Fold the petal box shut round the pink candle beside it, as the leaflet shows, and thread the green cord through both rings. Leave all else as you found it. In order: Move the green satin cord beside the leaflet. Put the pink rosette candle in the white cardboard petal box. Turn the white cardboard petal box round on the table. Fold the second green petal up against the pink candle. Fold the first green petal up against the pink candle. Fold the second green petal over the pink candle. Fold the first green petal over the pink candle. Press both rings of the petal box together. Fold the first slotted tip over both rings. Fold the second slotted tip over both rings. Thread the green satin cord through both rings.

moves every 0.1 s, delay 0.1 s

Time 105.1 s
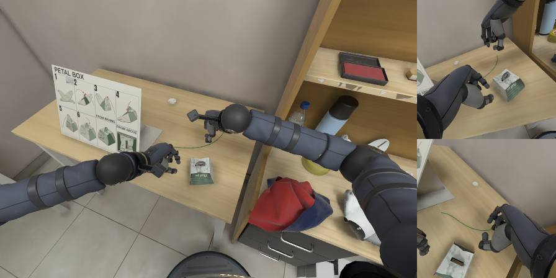C553 R494623353476597500490498599010t517529606i517567608m507543574r490540566l479539559e585588302 L470630322531595505471515406008t515469624i515437626m507456574r490460566l478461560e375581261 E497552

R471510510502500494500t500504500i501495500 L484505488509514509500
R472513509502500494500t499496500i500498499 L488508488508513509500
R472514508501500494500t500495500i500499500 L491509489508513509500
R472515508501500495500t500501500i500498500 L493510489508514509500
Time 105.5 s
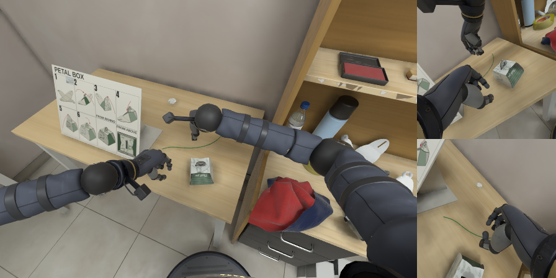C553 R482628357486599502489497599009t517528606i518563608m507543574r490540566l479539559e569589306 L464633318520597512450521416008t515469624i515437626m507456574r490460566l478461560e371576255 E497552

R472515508502500495500t500503500e466499505 L494510489508514509500
R472515507502500495500t500504500e465498504 L495511489508514509500
R473514507501500495500t500500499e465498502 L495511488508513509500
R475515507501500495500t501502499i501497499m500500499r500500499l500500499e466498500 L495511488508513508500
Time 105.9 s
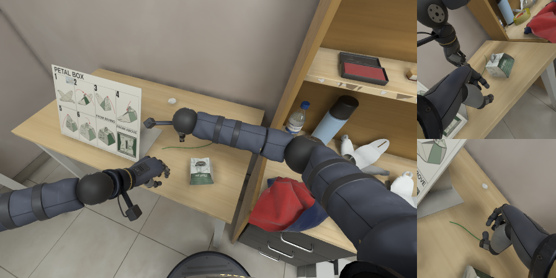C553 R471635360493600503489496599006t517531606i518561608m507543574r490540566l479539559e554588307 L461638313510597521431522431008t515469624i515437626m507456574r490460566l478461560e369574253 E497552

R477516506501500496500t500502500i500499500m500500501r500501500l501500500e468498499 L495511488508514508500
R480517505501500497500t500501500i500498499m500501500l501500500e472495499 L495511489509514509500
R485519504501500497500i500501500m500500501r500500501l500500501e477494499 L495511489509513509500
R491519503t500501500i500501500e484498498 L495512489508513509500
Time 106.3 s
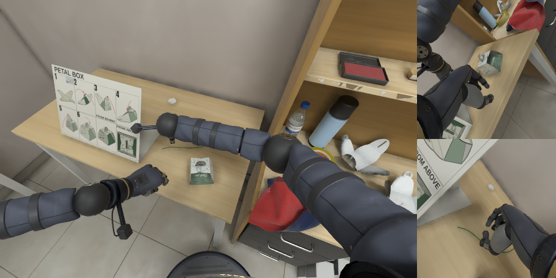C553 R463642363499600504489496599004t517532606i518559607m507544574r490541566l479539559e542586307 L459643309503595532416520449008t515469624i515437626m507456574r490460566l478461560e368573250 E497552

R496520501e490504496 L495510490507512508500
R499521500 L498505494504507505500
R500518500501500500500
R500510500 L501500500
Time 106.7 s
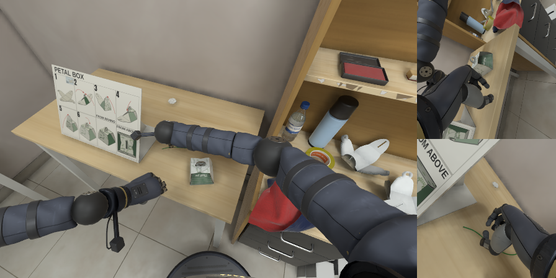C553 R461651363500600505489495599003t517533606i518560608m507543574r490540566l479539560e538589305 L457645306499592538410516460008t515469624i515437626m507456574r490460566l478461560e368573249 E497552

R500503500
hold
hold
R501508500500501500500
R501516499500502500500
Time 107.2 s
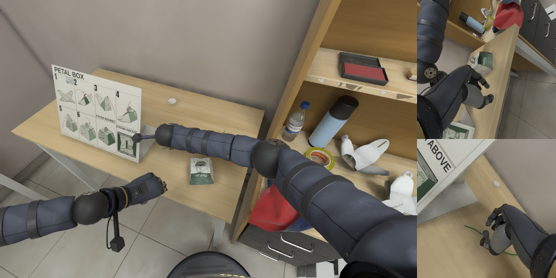C553 R461652363500600505489495599003t517533606i518560608m507543574r490540566l479539560e538589304 L457645306500592538410516459008t515469624i515437626m507456574r490460566l478461560e368573249 E497552

R500518499
R499515499
R500511500
R500507500
